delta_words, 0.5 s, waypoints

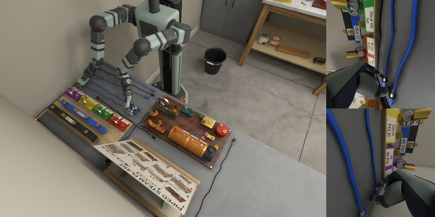R -648 983 823, -56 76 34, -52 0 -85, 13, tips 12 21 105, 13 57 105, 5 37 62, -9 34 55. L -236 983 570, 55 77 -34, 53 0 85, 13, tips 12 -21 105, 12 -58 106, 5 -37 62, -9 -34 55. Base. Camera 994, -4 86 52, 100 5 0

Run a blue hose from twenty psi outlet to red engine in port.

R down 2 tipaway 0 close 13t501510500i501491500m500500500r500500500 L down 2 near 1 tipaway 0 close 13t500490500i501512500m500500500r500500500 B500500500
